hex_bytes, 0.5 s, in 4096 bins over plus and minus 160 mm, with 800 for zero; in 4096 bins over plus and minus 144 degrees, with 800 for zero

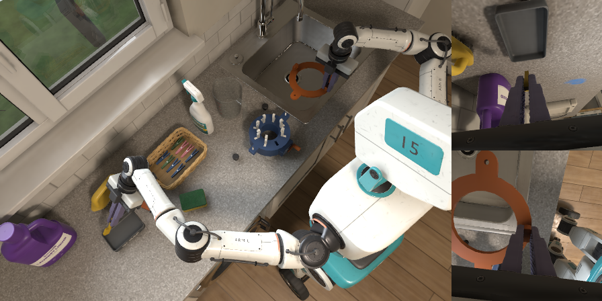R 300 1028 722, 0 100 0, 74 0 -68, 11. L -469 1085 250, -50 73 -47, 68 0 -73, 7. Base. Camera 1211, -7 91 42, 100 8 0

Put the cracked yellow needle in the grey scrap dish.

800800800800800800FF289180289C800800800FF0800800800
